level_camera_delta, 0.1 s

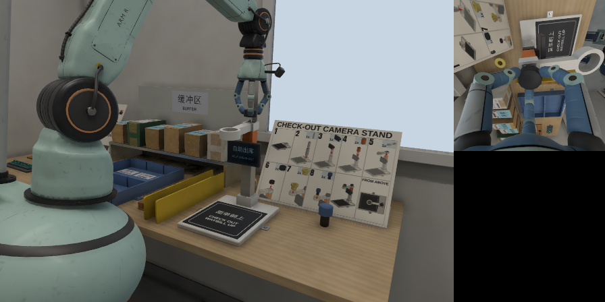R 76 100 984, 0 100 0, -91 0 -41, 36, tips 0 -25 146, 23 13 146, -23 13 146. Base. Camera 420, 1 23 97, 100 -3 0

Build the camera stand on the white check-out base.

R500502500500500500485t500512495i486492494m514492494 B500500500
